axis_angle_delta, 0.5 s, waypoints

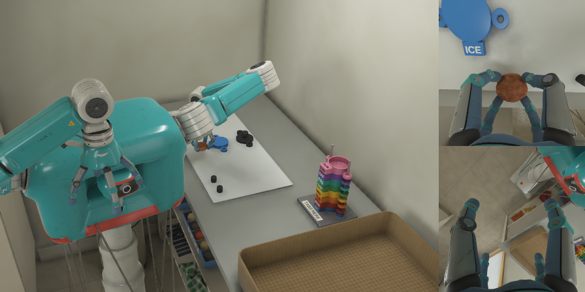R 345 -78 1313, 0 0 -100, 0 100 0, 126, tips 0 -73 123, 72 0 123, 0 72 123, -72 0 123. L -266 441 931, 0 1 -100, 78 62 0, 48, tips 0 31 123, 31 0 123, 0 -31 123, -31 0 123. Base. Camera 1149 -239 1925, -74 40 -54, 47 88 0

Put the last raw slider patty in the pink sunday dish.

right position: 0.1 0.0 0.0
left position: 14.4 7.8 9.0; rotation: -0.70 0.02 -0.72 0.7; gripper: 3.4; thumb: 0.0 -0.5 -0.1; index: -0.7 0.0 -0.2; middle: 0.0 0.7 -0.2; ring: 0.6 0.0 -0.2
base: 0.0 0.0 0.0
